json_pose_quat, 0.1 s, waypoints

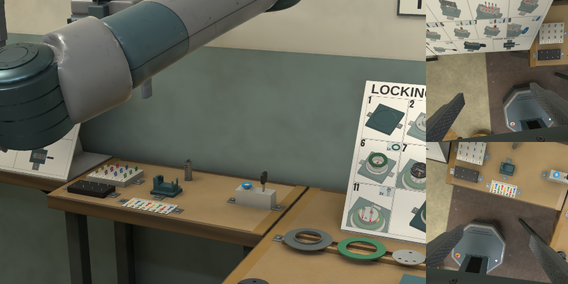R 508 -122 280, 0 0 -100, 0 -100 0, 128. L 613 270 306, 0 0 -100, 0 -100 0, 128. Camera -634 -754 590, 89 34 -31, 35 -94 -2
{"right": {"position": [0.508, -0.122, 0.280], "rotation": [0.000, 1.000, 0.000, -0.001], "gripper": 0.128}, "left": {"position": [0.613, 0.270, 0.306], "rotation": [0.000, 1.000, 0.000, -0.001], "gripper": 0.128}}

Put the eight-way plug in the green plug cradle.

{"right": {"position": [0.518, -0.118, 0.275], "rotation": [0.001, 1.000, 0.000, -0.001], "gripper": 0.088}, "left": {"position": [0.613, 0.271, 0.306], "rotation": [0.001, 1.000, 0.001, -0.001]}}
